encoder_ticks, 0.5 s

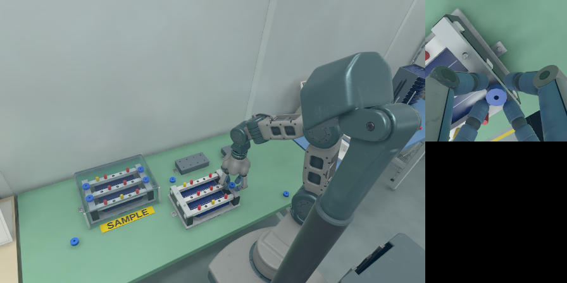R joints 75 -93 6 126 0 48 -168, 387 -66 94, 0 0 -100, -99 -10 0, 34, tips 0 -26 157, 27 0 157, 0 27 157, -27 0 157. Torso joints 551. Base. Camera -150 453 921, 62 -45 -64, -52 -85 10
2899,993,2113,3484,2043,2596,140,34,0,-26,157,27,0,157,0,27,157,-27,0,157,551,0,0,2048

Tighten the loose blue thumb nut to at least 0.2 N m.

2899,992,2112,3484,2043,2596,142,21,0,-19,157,19,0,157,0,20,158,-20,0,158,551,0,0,2048
